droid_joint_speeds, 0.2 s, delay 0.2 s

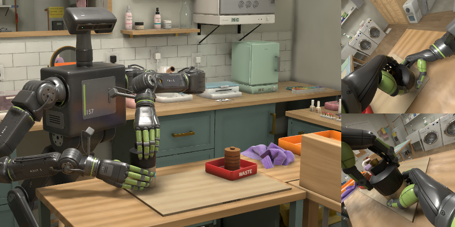R joints 3 50 -15 120 67 -26 55, 459 -150 47, 18 91 -37, 98 -16 9, 73, tips 21 5 125, 21 95 127, 5 92 125, -12 91 121, -28 93 108. L joints 94 5 -85 92 68 -69 48, 459 -146 120, -1 -1 -100, -74 67 0, 73, tips 20 -5 125, 20 -92 126, 3 -93 125, -13 -87 121, -27 -88 109. Torso joints 363. Base. Camera 1670 -1364 600, -65 73 -21, 75 67 0

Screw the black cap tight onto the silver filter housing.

[0.00, -0.02, 0.00, 0.01, -0.04, -0.02, 0.03, 0.39, 0.000, 0.000, 0.000, 0.000, 0.000, 0.000, 0.000, 0.000, 0.000, 0.000, 0.000, 0.000, 0.000, 0.000, 0.000, 0.00, 0.01, 0.00, 0.01, 0.00, 0.01, -0.01, 0.39, 0.000, 0.000, 0.000, 0.000, 0.000, 0.000, 0.000, 0.000, 0.000, 0.000, 0.000, 0.000, 0.000, 0.000, 0.000, 0.000, 0.000, 0.000, 0.00]
